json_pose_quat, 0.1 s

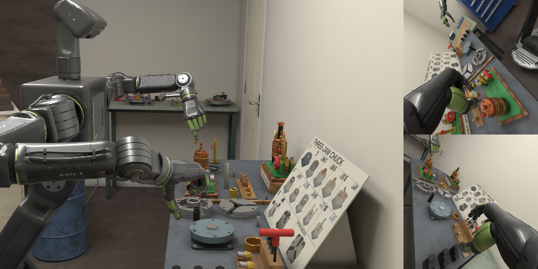R 362 -335 202, 28 30 -91, 61 68 41, 66, tips 15 6 124, 24 87 125, 7 87 125, -10 40 66, -21 39 59. L 387 380 195, 29 1 -96, -2 100 0, 10, tips 15 -29 124, 15 -63 125, 7 -45 67, -10 -42 59, -21 -41 53. Base. Camera 354 -1243 546, 3 98 -21, 100 -3 3
{"right": {"position": [0.362, -0.335, 0.202], "rotation": [0.077, 0.350, 0.913, 0.196], "gripper": 0.066, "thumb": [0.015, 0.006, 0.124], "index": [0.024, 0.087, 0.125], "middle": [0.007, 0.087, 0.125], "ring": [-0.010, 0.040, 0.066], "little": [-0.021, 0.039, 0.059]}, "left": {"position": [0.387, 0.380, 0.195], "rotation": [0.147, -0.012, 0.989, 0.003], "gripper": 0.010, "thumb": [0.015, -0.029, 0.124], "index": [0.015, -0.063, 0.125], "middle": [0.007, -0.045, 0.067], "ring": [-0.010, -0.042, 0.059], "little": [-0.021, -0.041, 0.053]}, "base": [0.000, 0.000, 0.000]}

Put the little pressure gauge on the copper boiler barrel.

{"right": {"index": [0.024, 0.088, 0.125], "little": [-0.022, 0.039, 0.059]}, "left": {"position": [0.389, 0.404, 0.190], "rotation": [0.150, -0.018, 0.989, 0.007], "gripper": 0.000, "thumb": [0.014, -0.035, 0.123], "index": [0.016, -0.058, 0.124], "middle": [0.007, -0.045, 0.066], "ring": [-0.010, -0.041, 0.059]}}
